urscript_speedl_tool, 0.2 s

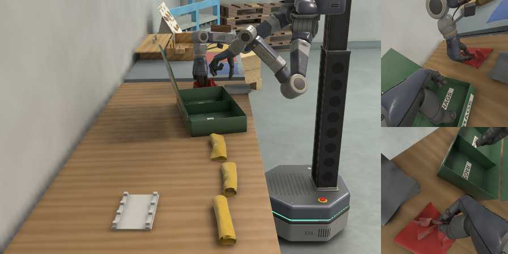R 46 653 2157, 1 91 41, -2 41 -91, 0, tips 14 37 125, 25 47 125, 7 49 126, -10 43 56, -22 42 51. L 128 555 1958, -7 100 5, 85 9 -51, 64, tips 15 -7 125, 24 -86 125, 6 -86 125, -10 -40 66, -22 -39 59. Base. Camera 1542, -1 38 92, 100 4 0

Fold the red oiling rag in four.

speedl(in_tool([-0.001, 0.007, -0.003, 0.10, -0.06, 0.03]), a=5) # right
rq_move(255) # right
set_thumb([0.000, 0.000, 0.000]) # right
set_index([0.000, 0.000, 0.000]) # right
set_middle([0.000, 0.000, 0.000]) # right
set_ring([0.000, 0.000, 0.000]) # right
set_little([0.000, 0.000, 0.000]) # right
speedl(in_tool([0.000, 0.000, 0.000, 0.00, 0.00, 0.00]), a=5) # left
rq_move(85) # left
set_thumb([0.000, 0.000, 0.000]) # left
set_index([0.000, 0.000, 0.000]) # left
set_middle([0.000, 0.000, 0.000]) # left
set_ring([0.000, 0.000, 0.000]) # left
set_little([0.000, 0.000, 0.000]) # left
set_base([0.000, 0.000, 0.00])
